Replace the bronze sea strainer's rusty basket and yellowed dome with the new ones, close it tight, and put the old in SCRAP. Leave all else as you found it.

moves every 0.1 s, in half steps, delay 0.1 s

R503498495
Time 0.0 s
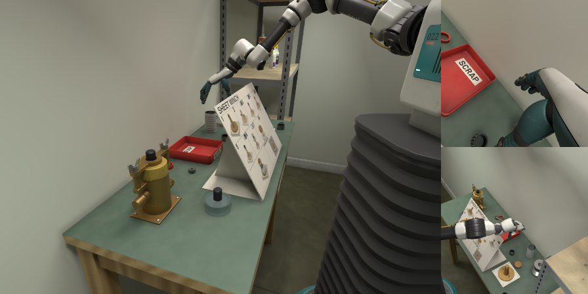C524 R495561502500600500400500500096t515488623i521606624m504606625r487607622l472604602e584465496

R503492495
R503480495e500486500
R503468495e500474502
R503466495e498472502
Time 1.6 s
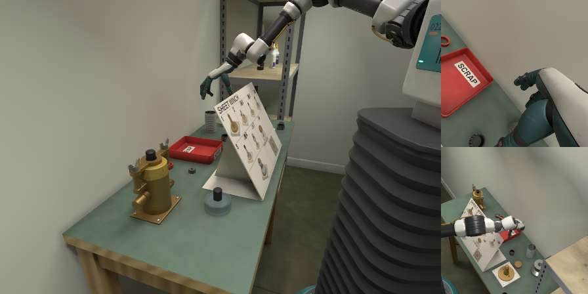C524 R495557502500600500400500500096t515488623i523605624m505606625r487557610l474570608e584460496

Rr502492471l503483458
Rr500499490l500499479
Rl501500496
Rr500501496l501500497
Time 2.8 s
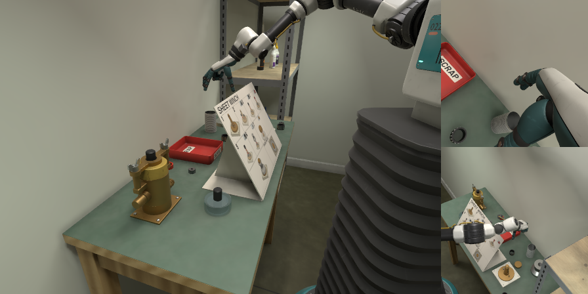C524 R497549513496600506400496506096t515488623i524605624m506606625r490540567l479539559e592461501

R530456571511516507500
R534456572511518507500
R538462571509518507500
R542466567507518505500
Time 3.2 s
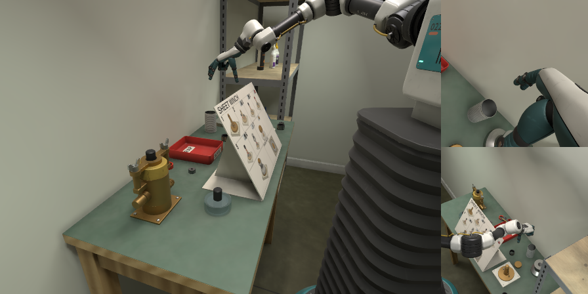C524 R502541527493599513402490517096t515488623i524605624m506606625r490540567l479539559e604466508

R541476561506518503500
R537482551505518503500
R536490539502518502500
R530496526498516500500
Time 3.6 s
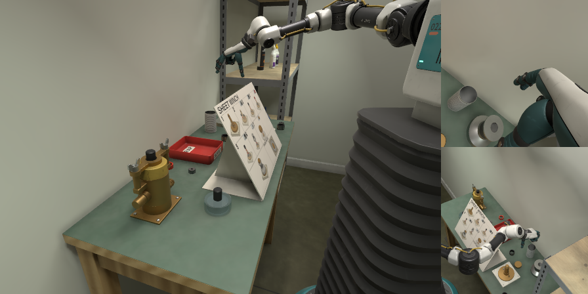C524 R509537539491598518405487528096t515488623i524605624m506606625r490540567l479539559e616480514

R524502513498514498500
R516506502495510497500e499598494
R506508487494508497500e484600490
R499508476492506497500
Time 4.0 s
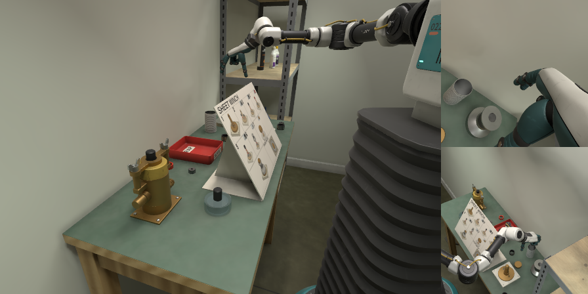C524 R513538542494599515407489536096t515488623i524605624m506606625r490540567l479539559e619499515

R491506465492504497500
R486502458491500495500
R481498450491498495500
R476494447491496495500
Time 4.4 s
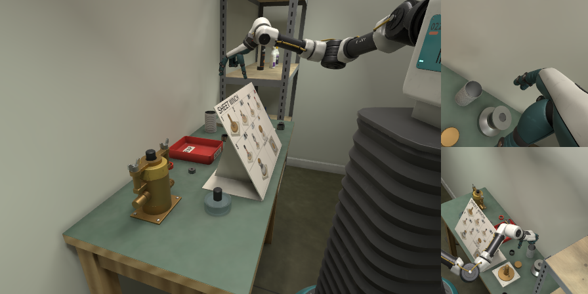C524 R511539536496599510408493538096t515488623i524605624m506606625r490540567l479539559e613515511

R474490445491494495500
R474486445492494497500
R479482448494494497500
R481482452494494497500
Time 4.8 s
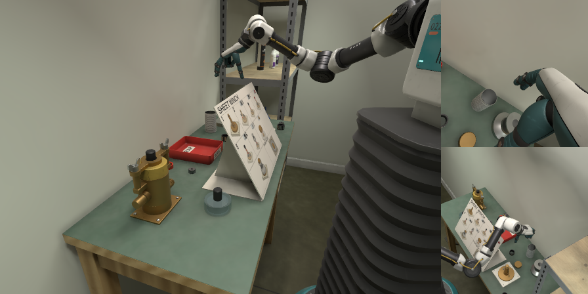C524 R506538526498600504407497535096t515488623i524605624m506606625r490540567l479539559e602527503

R484482458495494497500
R487484465496494499500
R492486475
R496490484498498500500
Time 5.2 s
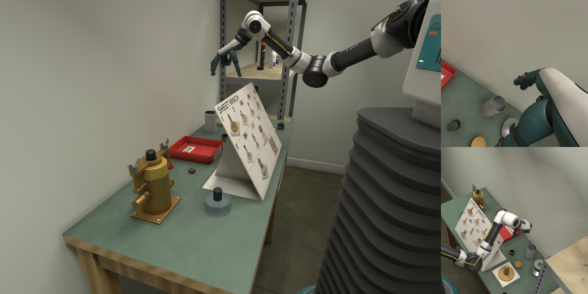C524 R503535518500600501405500532096t515488623i524605624m506606625r490540567l479539559e593530498

hold
hold
hold
hold
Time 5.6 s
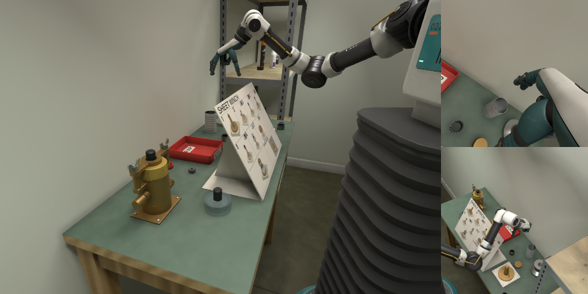C524 R503535517500600500405500531096t515488623i524605624m506606625r490540567l479539559e592531496

hold
R503492495
hold
R503492495
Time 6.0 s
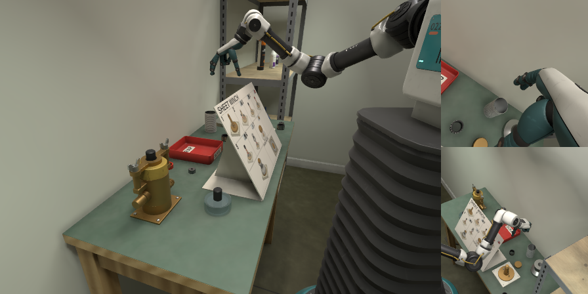C524 R503535517500600500405500531096t515488623i524605624m506606625r490540567l479539559e592531497

hold
hold
hold
B500501501
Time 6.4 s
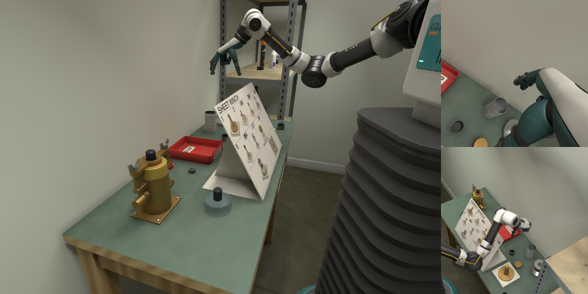C524 R503534517500600500405500531096t515488623i524605624m506606625r490540567l479539559e592530497

B502508509
B505521524
B508535540
B509547553
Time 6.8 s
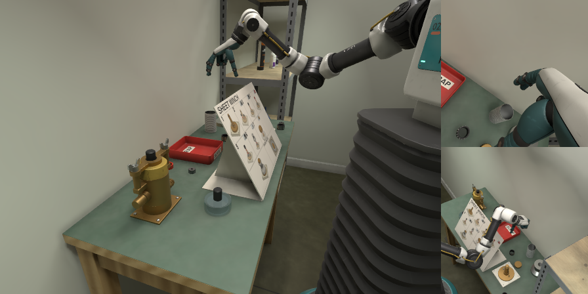C524 R497535508500600499404500527096t515488623i524605624m506606625r490540567l479539559e588530492

B511556562
B512562569
B512564571
B511561568
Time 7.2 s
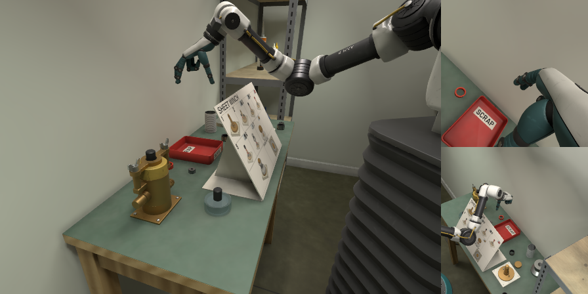C524 R473534455500600500400500509096t515488623i524605624m506606625r490540567l479539559e567531461

B510554562
B508544551
B506532537
B504518521
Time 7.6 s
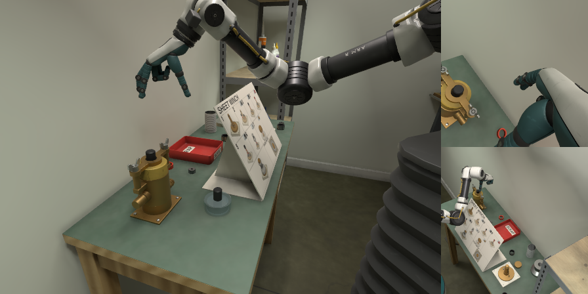C524 R461534407500600500400500492096t515488623i524605624m506606625r490540567l479539559e552530427

hold
hold
hold
hold
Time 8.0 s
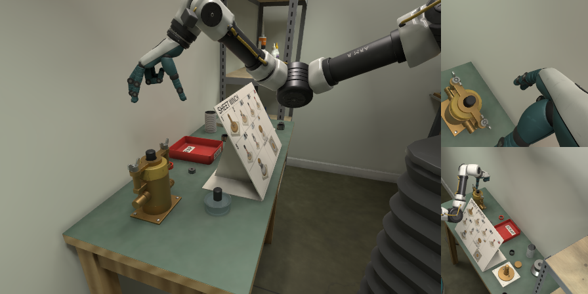C524 R459535402500600500400500490096t515488623i524605624m506606625r490540567l479539559e549530419

hold
hold
hold
hold
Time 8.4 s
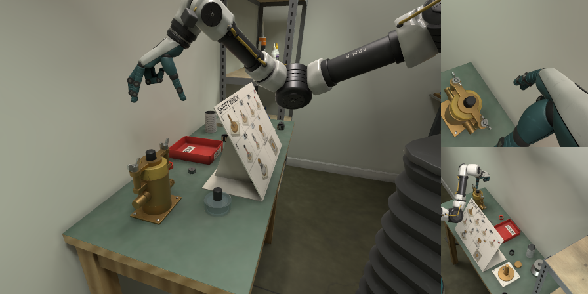C524 R460534400500600500401500490096t515488623i524605624m506606625r490540567l479539559e549531418

hold
hold
hold
R493522495t500504501i500494501m500495500
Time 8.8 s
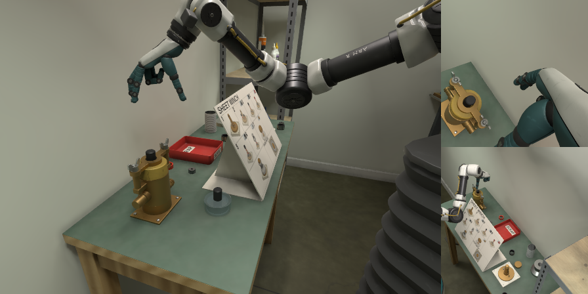C524 R459534401500600500400500490096t515488623i524605624m506606625r490540567l479539559e549530418

R483550494i500493501
R473582494t500504501m500495500
R469594494502498500500t500503501i500499500m500499500
R475590493t500507501i500498500m500498500r500500499l500501499
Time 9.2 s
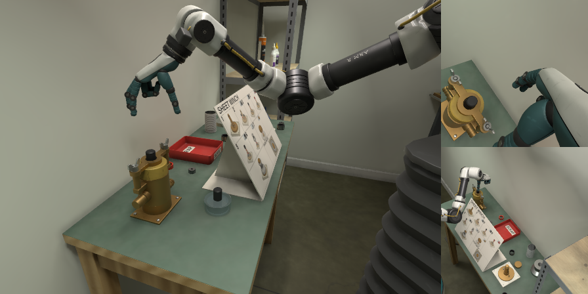C524 R456545400500600500401500490093t515492624i524598625m506601625r490540567l479539559e549534416

R485568494t500503500i500499500m500497500l500501500
R496536499t500503500i500498500m500498500
Rt500498499i500501500l500500501
R504498499t500499500m500499500
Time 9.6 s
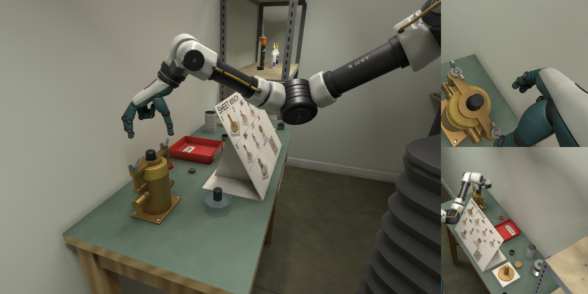C524 R452557400501600500401501489086t515496625i524597625m506599625r490540566l479540559e550539411

hold
R502496498
R500506498
R500522498
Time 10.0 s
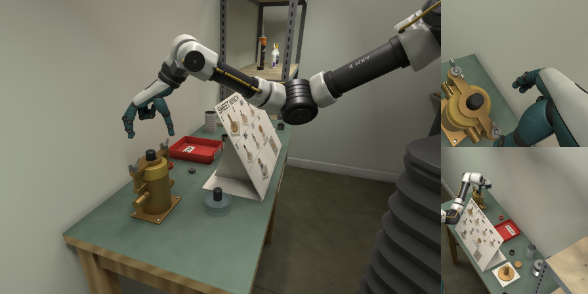C524 R452557400500600500401500489088t515495625i524598625m506598625r490540566l478539560e550539411

R500538500
R502542500
R501530504
R499514510
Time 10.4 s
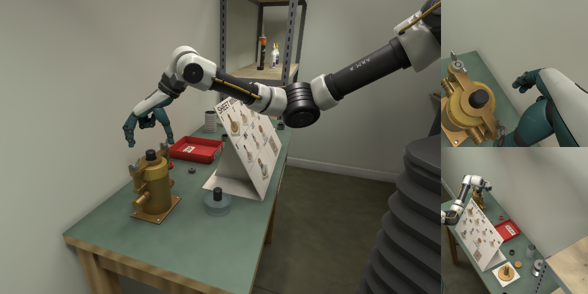C524 R452565400501600500401501489088t515495625i524598625m506598625r490540566l478539560e551541410

R494500517
R490496518
R488496514
R485496510
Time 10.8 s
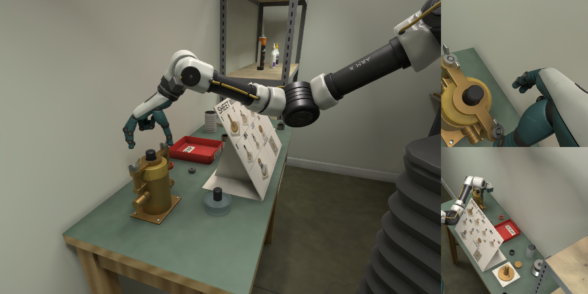C524 R450566403500600500401500489089t516495625i524598625m506598625r490540566l478539560e551541410

R483494506t498502500
R480496503t497504500
R479496497t496505501
R481496491t497506501
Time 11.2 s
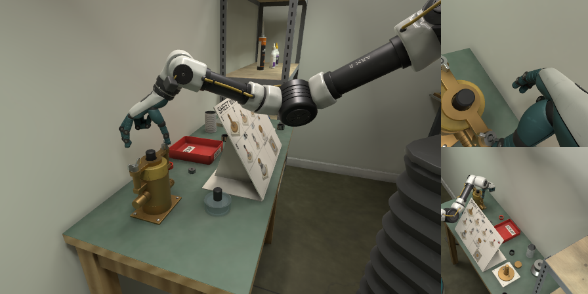C524 R447566405500600500401500489092t516491623i524598625m506598625r490540566l478539560e548539408

R484494486t498507501
R487496480t500507501
R493496477t501507501
R496494474t502505501
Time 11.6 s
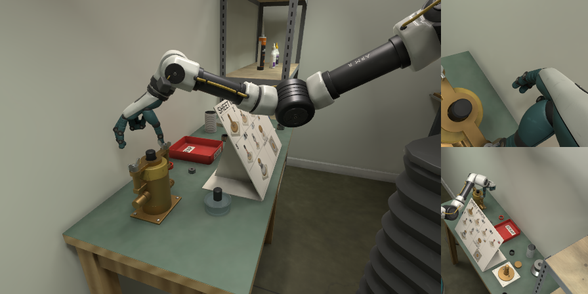C524 R444566403501600500401501489088t512495624i524598625m506598625r490540566l478539560e545538403

R503494475t504505501
R507494475t505503501
R513496476
R519496479t506500501
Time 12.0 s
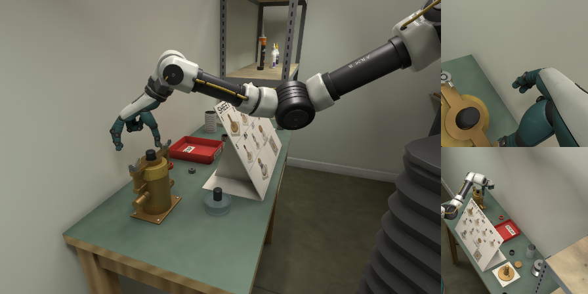C524 R444566399500600501401500489084t512500624i524598625m506598625r490540566l478539560e545539401

R524496485t506498501
R525496490t506496500
R526496496t505494500
R525496503t503493499
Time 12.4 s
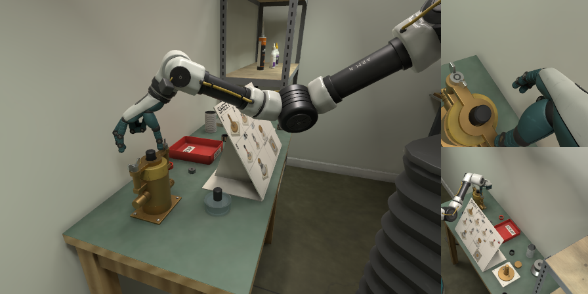C524 R447566396500600500401500489082t516501626i524598625m506598625r490540566l478539560e547542402

R523496509t502492498
R520496513t501491498
R517496518t499492498
R511496519t497493498
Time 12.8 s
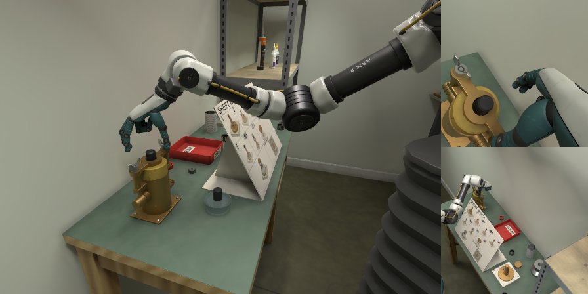C524 R450566398500600500401500489085t520498625i524598625m506598625r490540566l478539560e550543406

R507496521t496495498
R501496522t494496498
R497496521
R490494518t493498500
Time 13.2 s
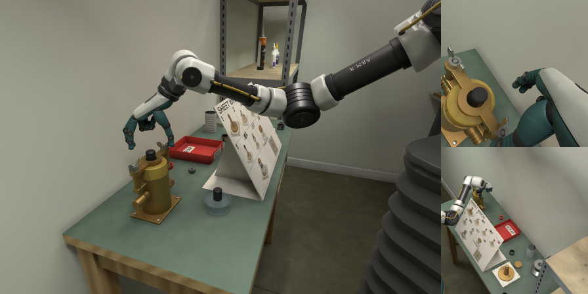C524 R451566402500600500401501489091t519492623i524598625m506598625r490540566l478539560e552542410

R486494514t494501500
R483496510t494503501
R482496504t495505501
R482496499t495505501
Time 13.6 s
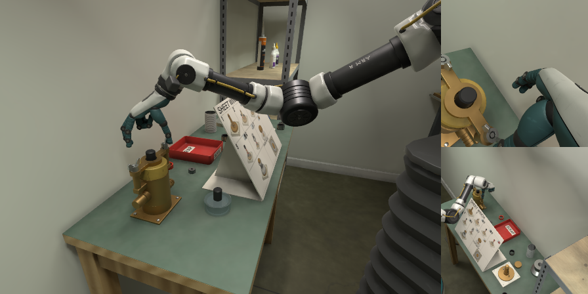C524 R448566405500600500401500489093t515490623i524598625m506598625r490540566l478539560e549540409

R481496491t497506501
R482496486t498507501
R485496482t500507501
R491496479t502507501
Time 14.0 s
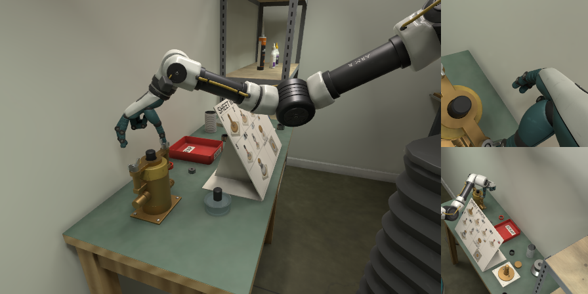C524 R444566404500600500401501489090t510493623i524598625m506598625r490540566l478539560e546538404

R497496476
R501496476t504505502
R503496479t505504502
R504496485t506503501
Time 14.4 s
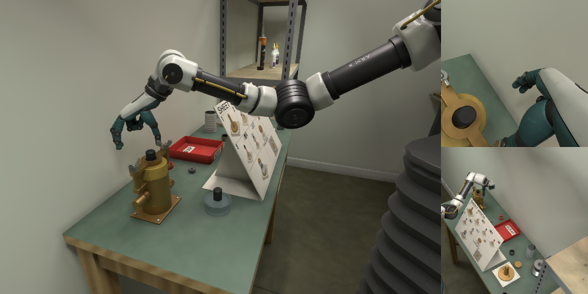C524 R443566400500600501401500489086t510497624i524598625m506598625r490540566l478539560e544539401

Rt507501501
hold
Rt506498500
Rt505497500
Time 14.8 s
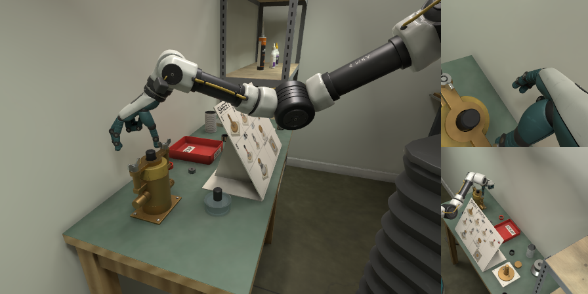C524 R443566399500600500401500489084t514499625i524598625m506598625r490540566l478539560e544539400

Rt505497499
R507496495t504496499
R511496490t504496499
R516496486t504495499
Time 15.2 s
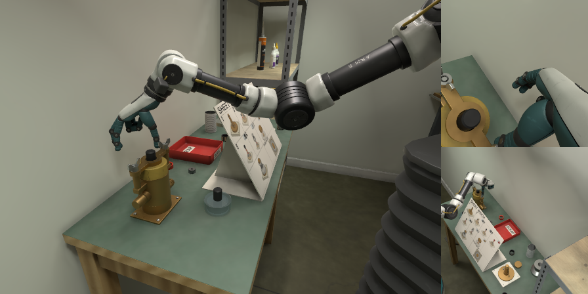C524 R443566399500600500401500489085t515499625i524598625m506598625r490540566l478539560e544539400

R520496485
R525496488t503495499
R525496494t502495499
R524494501t501495499
